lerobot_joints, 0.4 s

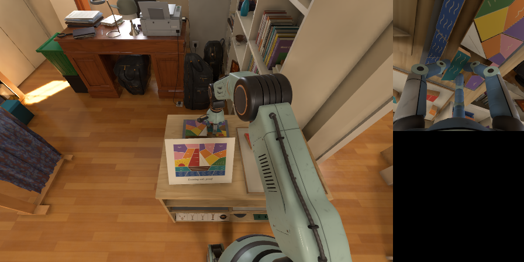R joints -10 59 70 -1 49 13, 603 107 77, -3 -1 -100, 100 -5 -3, 25, tips 0 -26 147, 13 11 145, -15 11 145. Torso joints 314. Base. Camera 44 209 798, 60 -1 -80, -1 -100 0
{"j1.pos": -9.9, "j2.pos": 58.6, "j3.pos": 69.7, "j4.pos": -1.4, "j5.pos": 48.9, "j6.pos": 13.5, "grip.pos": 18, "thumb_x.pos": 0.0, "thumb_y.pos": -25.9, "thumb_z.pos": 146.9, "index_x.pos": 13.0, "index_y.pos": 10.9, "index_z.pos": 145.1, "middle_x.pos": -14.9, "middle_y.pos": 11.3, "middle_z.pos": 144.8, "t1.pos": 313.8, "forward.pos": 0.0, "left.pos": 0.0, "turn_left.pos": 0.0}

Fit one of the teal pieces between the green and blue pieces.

{"j1.pos": -18.0, "j2.pos": 60.0, "j3.pos": 67.0, "j4.pos": -1.2, "j5.pos": 50.7, "j6.pos": 20.3, "grip.pos": 7, "thumb_x.pos": 0.0, "thumb_y.pos": -17.1, "thumb_z.pos": 143.8, "index_x.pos": 11.2, "index_y.pos": 5.9, "index_z.pos": 143.1, "middle_x.pos": -11.9, "middle_y.pos": 6.8, "middle_z.pos": 143.0, "t1.pos": 313.8, "forward.pos": 0.0, "left.pos": 0.2, "turn_left.pos": 0.0}
